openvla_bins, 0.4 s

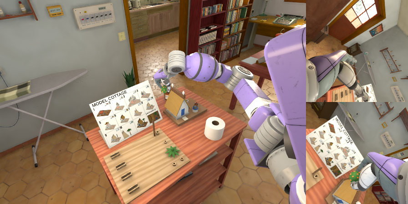R 58 -71 874, 26 60 76, -75 -37 55, 20, tips 15 22 124, 15 68 125, 7 45 65, -10 42 58. L -73 220 262, -22 -54 81, 90 -44 -5, 96, tips 15 12 123, 21 -106 124, 4 -106 125, -13 -107 122. Base. Camera 1597, -7 -79 -61

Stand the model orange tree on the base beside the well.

185 88 163 129 137 135 13 128 128 128 129 127 127 128 128 128 128 128 128 128 128 128 128 128 128 255 128 128 128 128 128 128 128 128 128 128 128 128 128 128 128
